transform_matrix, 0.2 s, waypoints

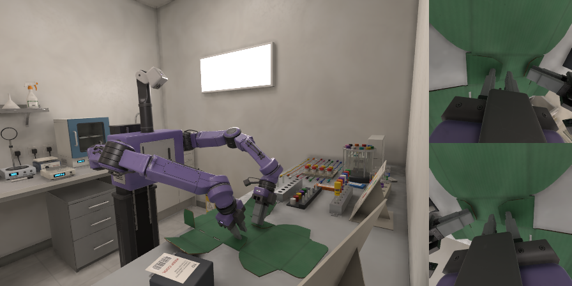R 615 -38 829, 5 47 -88, -9 -88 -47, 24. L 626 70 830, -4 -47 -88, -9 -88 47, 24. Base. Camera 1050 -680 1262, -63 76 -14, 77 64 -4
right matrix: 0.995 -0.088 0.052 0.615 -0.102 -0.879 0.465 -0.038 0.005 -0.468 -0.884 0.829; gripper: 0.024
left matrix: 0.995 -0.088 -0.045 0.626 -0.098 -0.876 -0.472 0.070 0.002 0.474 -0.881 0.830; gripper: 0.024
base: 0.000 0.000 0.000

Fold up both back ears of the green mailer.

right matrix: 0.996 -0.078 0.052 0.613 -0.093 -0.888 0.451 -0.038 0.011 -0.454 -0.891 0.846
left matrix: 0.995 -0.089 -0.042 0.622 -0.098 -0.885 -0.455 0.068 0.004 0.457 -0.890 0.844
